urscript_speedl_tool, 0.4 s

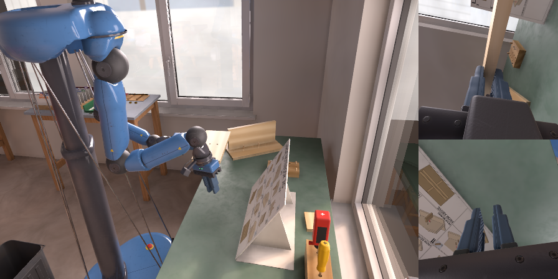R -26 695 950, 21 98 -2, -78 18 60, 17. L -87 676 1270, 98 0 -21, 0 100 1, 15. Base. Camera 1648, -3 46 89, 100 6 0

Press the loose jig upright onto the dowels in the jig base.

speedl(in_tool([0.000, 0.000, 0.000, 0.00, 0.00, 0.00]), a=5) # right
rq_move(208) # right
speedl(in_tool([-0.001, 0.001, 0.000, 0.02, 0.00, 0.00]), a=5) # left
rq_move(255) # left
set_base([0.163, 0.073, 0.150])
